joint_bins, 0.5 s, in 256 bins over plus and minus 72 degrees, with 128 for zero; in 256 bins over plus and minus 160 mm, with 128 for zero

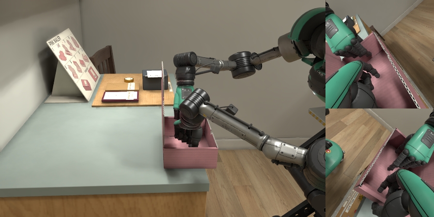R joints 59 35 -51 93 76 -89 -43, 486 -111 887, -1 -25 -97, 2 97 -25, 12, tips 16 30 123, 15 71 125, 6 43 71, -10 40 63, -21 39 57. L joints 52 27 -46 89 77 -79 -49, 493 35 866, 2 -1 -100, 1 100 -1, 51, tips 15 -1 124, 15 -90 125, 6 -44 73, -9 -41 64, -21 -39 58. Torso joints 253. Base. Camera 609 907 1347, -3 -93 -36, -100 3 1

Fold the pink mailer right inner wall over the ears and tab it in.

124 131 133 129 134 132 124 0 128 131 128 129 126 128 128 128 128 128 128 128 128 128 128 128 128 128 128 128 128 128 127 128 128 128 128 128 128 128 128 128 128 128 128 128 128 128 128 128 128 128
